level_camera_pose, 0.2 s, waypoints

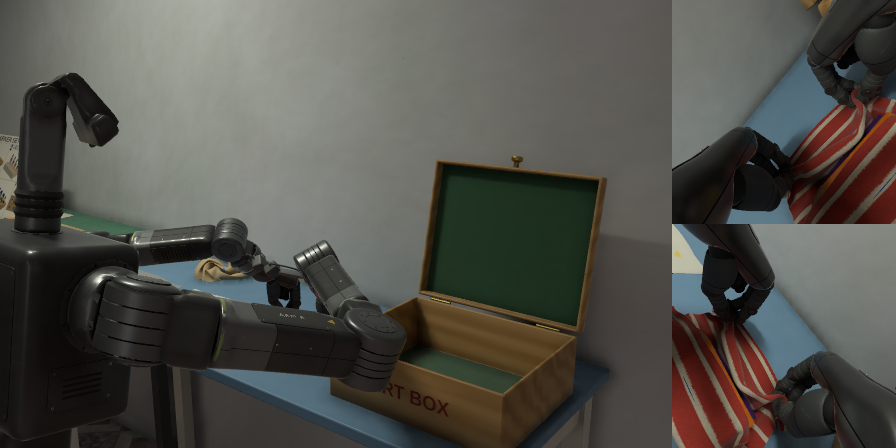R -13 580 1352, 4 100 4, 31 -5 95, 0, tips 20 46 122, 25 58 126, 6 46 121, -10 43 56, -22 42 51. L -120 580 1457, 3 100 5, -87 5 -49, 0, tips 18 -51 121, 23 -60 127, 5 -42 117, -10 -43 56, -22 -42 51. Base. Camera 615, 0 25 97, 100 1 0
R497645588504600504531495595000t500500500i500500500m500500500r500500500l500500500 L470645614503600505413505451000t500500500i500500500m500500500r500500500l500500500 B500500500

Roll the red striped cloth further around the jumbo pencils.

R496644587507600507531491595000t501532480i495477490m499491494r499499500 L469644613505600508413509451000t503472481i496525488m500503498l500501500
